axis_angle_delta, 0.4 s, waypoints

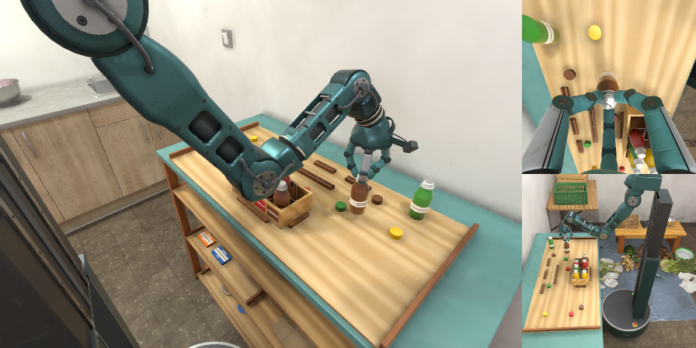R 565 -21 168, 1 1 -100, -91 41 0, 19, tips 0 -18 152, 15 9 152, -16 9 152. Base. Camera 51 -372 577, 42 70 -57, 84 -54 -4

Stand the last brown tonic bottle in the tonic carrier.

position: -5.6 7.1 3.8; rotation: -0.03 0.04 1.00 6.1; gripper: 0.4; thumb: 0.0 1.5 -0.7; index: -2.0 -1.2 -1.2; middle: 1.9 -1.2 -1.1
base: 0.0 0.0 0.0
